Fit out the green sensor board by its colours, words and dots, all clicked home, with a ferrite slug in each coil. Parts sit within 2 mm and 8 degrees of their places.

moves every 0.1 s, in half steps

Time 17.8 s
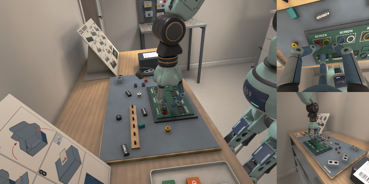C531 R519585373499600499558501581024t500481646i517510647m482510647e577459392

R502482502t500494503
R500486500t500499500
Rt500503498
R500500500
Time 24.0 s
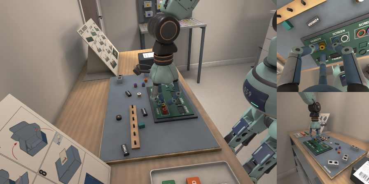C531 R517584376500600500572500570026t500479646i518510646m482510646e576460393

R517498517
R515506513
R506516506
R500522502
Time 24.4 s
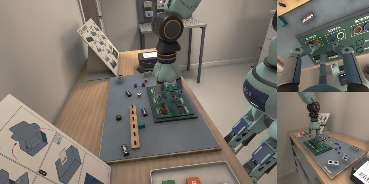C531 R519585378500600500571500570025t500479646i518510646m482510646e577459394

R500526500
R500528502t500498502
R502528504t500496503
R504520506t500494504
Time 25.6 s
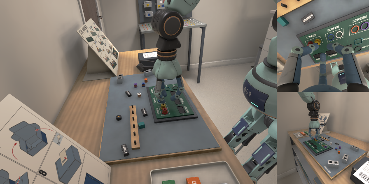C531 R520582379500600500572500570026t500478647i518510646m482510646e578458395

R495498508t500492500i508505501m491505501
R490494521
R481494541t500493500i507504500m493504500
R471496564
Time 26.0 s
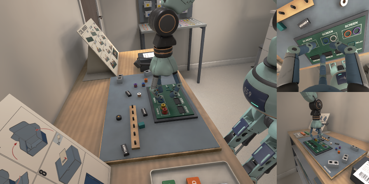C531 R517581385500600500572500570043t500470647i526515647m474515647e578458397

R461500583
R457500591
R457500595
R456500597
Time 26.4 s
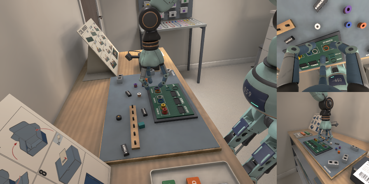C531 R507581406500600500572500570045t500470647i526515646m474515646e573461405

R457504595
R459504587
R466508572
R478514548
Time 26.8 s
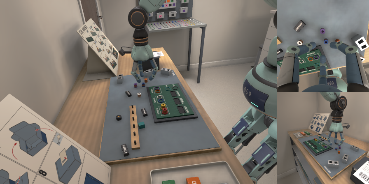C531 R499583423500600500572500570045t500470647i526515646m474515646e568466414

R490512523
R495506508
hold
hold
R500516500t500507500i495497500m505497500
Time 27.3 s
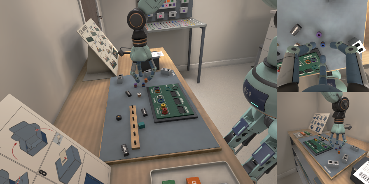C531 R498584425500600500572500570045t500470647i526515646m474515646e566468415

R500534500t500513500i490494500m510494500
R500538498t500513500i490494500m510494500
R500530498t500513500i490494500m511494500
R502520500t500506500i491495500m506496500
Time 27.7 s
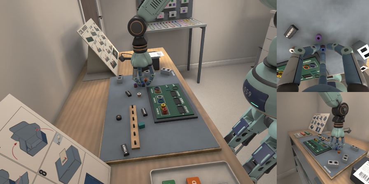C531 R498590425500600500572500570023t500482647i518510647m483510647e564472415

R500510500t500505500i495497500m505497500
Rt500502499i499499499m501499499
Rt500506497i495497496m507497496
Rt500510495i489494493m512493493
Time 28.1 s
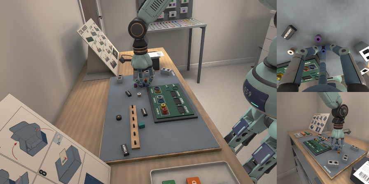C531 R498592425500600500572500570012t500488647i513507646m487507646e563472415

Rt500512494i485492491m515492491
R502498500t500510495
R502486500
R502472494m514494493
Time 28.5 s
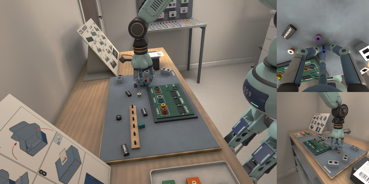C531 R499591425500600500572500570009t500490646i512507646m488506645e564472415

R512466469
R524466444
R532474424500500498500
R535488416
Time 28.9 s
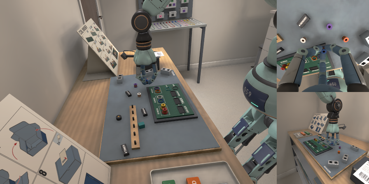C531 R503584414500600500572500570009t500490646i512507646m489506646e569465410

R537496415
R539498413
R534498418
R532500424
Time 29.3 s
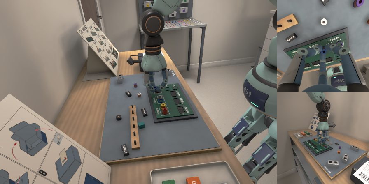C531 R511584395501600501572499570009t500490646i512507646m489506646e573461402

R524504444498500500500m515495492
R517508465
R507506485
hold
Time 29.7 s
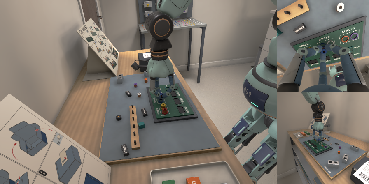C531 R515585387500600500572500570009t500490646i513507646m489507646e575460398

hold
hold
R500508498
R500516498
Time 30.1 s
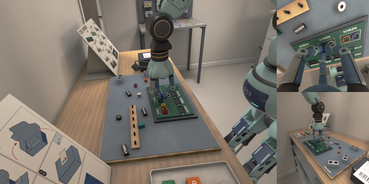C531 R515586386501600500572500570009t500490646i513507646m489507646e574461398

R500518498i485494492
R498512500
R500506500
hold
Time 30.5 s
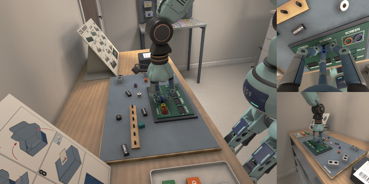C531 R515588386501600500572500570009t500490646i513507646m489507646e573462397

hold
Rt500507496i489495494m511496494
Rt500502499i496498498m504499498
Rt500499500i501501500m499501500
Rt500497500i502502500m497502500
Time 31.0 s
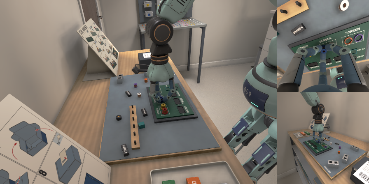C531 R515588386501600500572500570012t500488646i514508646m488508646e573462397

Rt500495500i504502500m496502500
hold
Ri503502500m499501500
Ri503502501
R498498500i503502501
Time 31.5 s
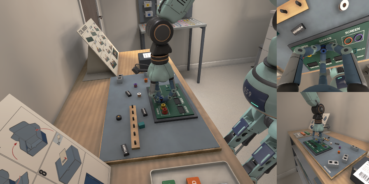C531 R515588386501600500572500570019t500484646i516509645m485509646e573462397

R500488500i503502501
R502478502i503502501
R506478506t500498500i499499500m499500500
R509484511t500497500
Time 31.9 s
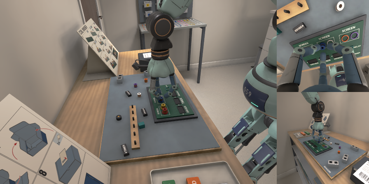C531 R516584387501600500572500570021t500483646i518510646m485509646e575460398

R515494515i498499500
R517502517m499500501
R509512513
R502518504
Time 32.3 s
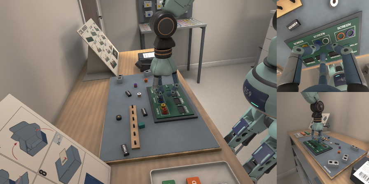C531 R518585390500600499572500570022t500482645i517510646m483510647e576458399

R500522500t500499501
R502528500
R502528502t500496503
hold
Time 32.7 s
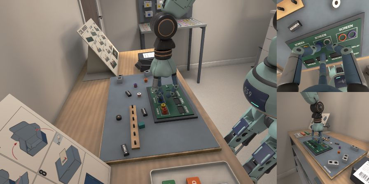C531 R517586389499600499572502570020t500485643i517510646m483510647e576459399

R506514504t500493505
R506498504t500492506
R506488504t500492505
R504482502
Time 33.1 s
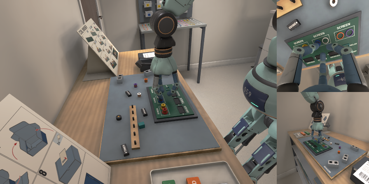C531 R518584390500600499572501570024t500478648i517510646m483510647e577458400

R502486500t500499500
Rt500503498
Rt500504498
hold
R498500502t500496499i505503500m495503499
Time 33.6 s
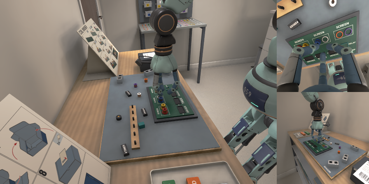C531 R519582390501600500572500570023t500480647i517510646m483510647e578457400

R485496507500504500500t500490500i510506501m490506500
R469492516500506500500t500490500
R446494528500510500500t500494500i506503500
R425498536500514500500
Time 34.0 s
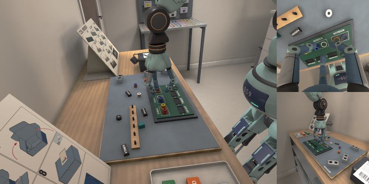C531 R512581394501600500575500566044t500470647i526515647m474515647e575460401

R415502542500516500500
R419506542502516502500
R440512529502512502500
R465514517500508502500
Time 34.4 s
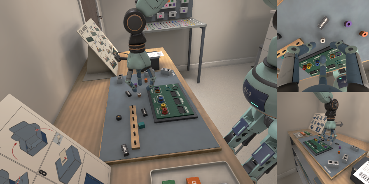C531 R495583402501600500582499558045t500470647i526515646m473515647e565469405

R485510507
R496504502
hold
hold
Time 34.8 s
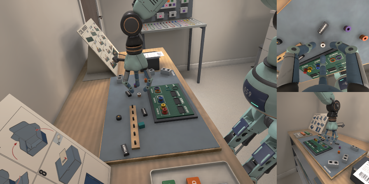C531 R493584403500600500583500556045t500470647i526515646m473515647e564471405

R500516500t500513500i490495500m511494500
R502534500
R502538500t500513499i490494500m512493499
R500530500i490494500m508495499
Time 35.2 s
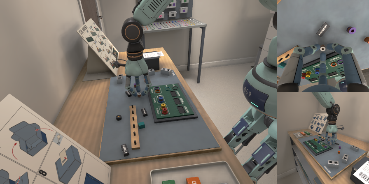C531 R493590403500600500583500556020t500483646i517510647m485509647e562473405

R500520500t500505500i496497500
R500512500t500504500i495497500m504497500
Rt500502499i496498498m503498498
Rt500505497i491495495m508495495
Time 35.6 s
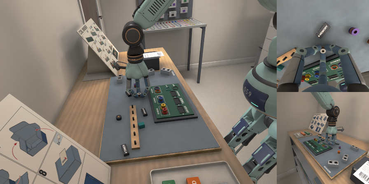C531 R493592403500600500583500556012t500487647i513507647m488507647e561475405

Rt500509494i486492491m513492491
Rt500510494m513493492
R500496500
R502484498t500509496
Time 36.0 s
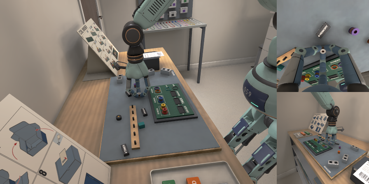C531 R494592403500600500583500556009t500488645i511506646m489506645e561475405

R508470497500502498500m512493493
R531462484
R558464472500500500500
R577478466
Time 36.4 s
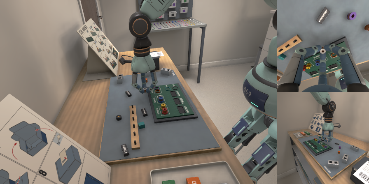C531 R500585399500600500583500556009t500487645i511506645m489506645e567467403

R581492464
R560502471
R540506481
R519506491
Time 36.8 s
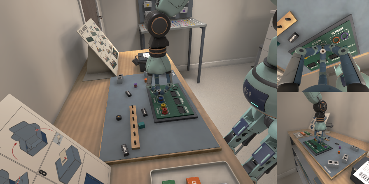C531 R514585393500600500583500556009t500487645i511506645m489506645e575460401

hold
hold
hold
R500508500
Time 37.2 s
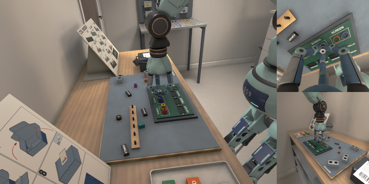C531 R514585393500600500583500556009t500487645i511506645m489506645e575460401

R500518502
R500518502
R500512500
R500506500
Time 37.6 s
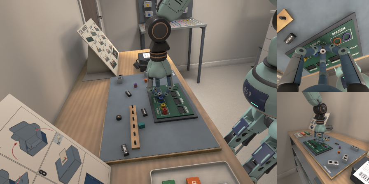C531 R515588393501600500583500556009t500487645i511506645m489506645e573461401

hold
hold
Rt500505498i494496497m506497497
Rt500501500i499500500m501500500
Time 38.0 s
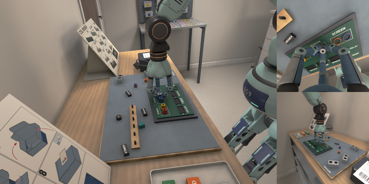C531 R515588393500600500583500556010t500487646i512506646m489506645e573462401

Rt500498500i502501500m498501500
Rt500496500i503502500m496502500
hold
hold
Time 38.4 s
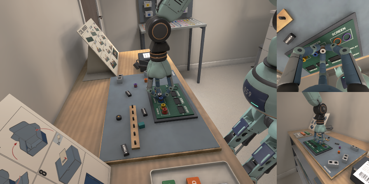C531 R515588393500600500583500556018t500483646i515508646m485508645e573462401

Rt500498500i502502500m498502501
Rt500498500i502502500m498502501
R500494500m498502501
R500482500t500498501i502501501m498501501
R504476502
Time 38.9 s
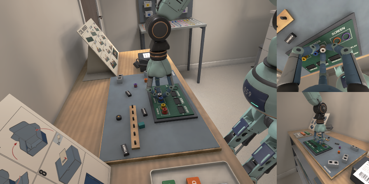C531 R514587393500600500583500556022t500481646i517510646m483510646e574461401

R510480505
R513488509
R519496514
R517508511
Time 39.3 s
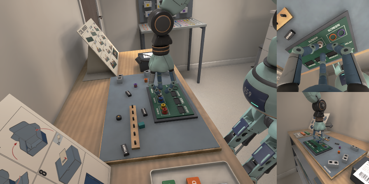C531 R517584395500600500583500556024t500480647i517510647m483510647e577458402

R508516505
R500522500
R500528500
R502530502
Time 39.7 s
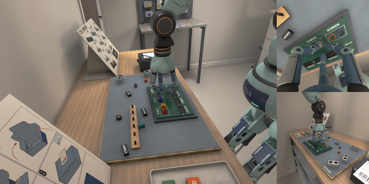C531 R518585395499600499583502556022t500483645i517510647m483510647e576458402

R504530502t500496502
R506522504t500495503
R508506505t500494505
R508492505t500494505
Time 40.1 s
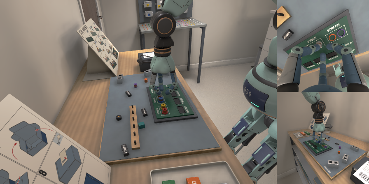C531 R518585395498600499583502556023t500482644i517510647m483510647e577458402

R506484502t500495504
R502484502t500496502
Rt500501499
R500498500t500503498
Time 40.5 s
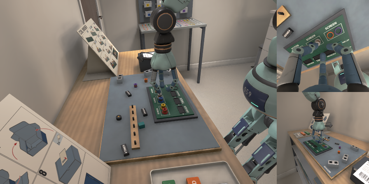C531 R519582396500600500583500556026t500477648i517510647m483510647e578457402

hold
hold
R500506500t500501500i499500500
R498512500
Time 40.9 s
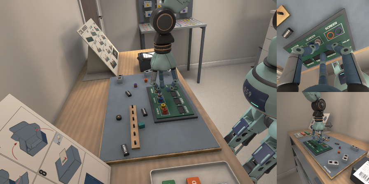C531 R519583396500600500583500556024t500480647i517510647m483510647e578457402

R498520498t500501500
R498526498
R500530500
R502538502
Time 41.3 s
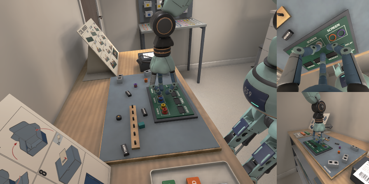C531 R517585395499600499583501556021t500484644i517510647m483510647e576458402

R506538502t500496503
R508534505t500493505
R510516507t500491506
R511498507t500490507
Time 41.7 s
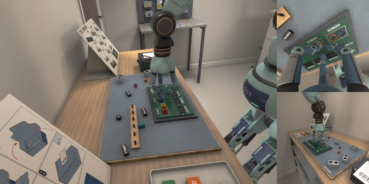C531 R518585395499600499583502556021t500483645i517510647m483510647e576458402

R508488505t500491506
R504482502t500493504
R500484500t500498501
Rt500503498
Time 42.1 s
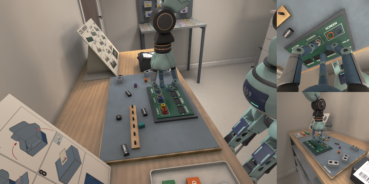C531 R519582396500600500583500556026t500476649i517510647m483510647e578457402

Rt500505497
hold
R500500502t500497499i505502500m496503500
R495498512500498500500t500490500i510505500m491506500
R490494525500496500500t500490500i509505500
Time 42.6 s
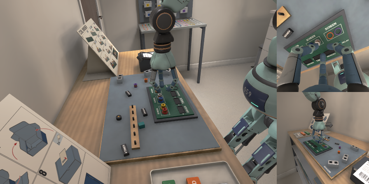C531 R518582397500600500583500557031t500476647i520512647m480512647e578457402

R480494547500494500500
R471498564500492500500m497501500
R466500576500492500500
R466500582502490500500
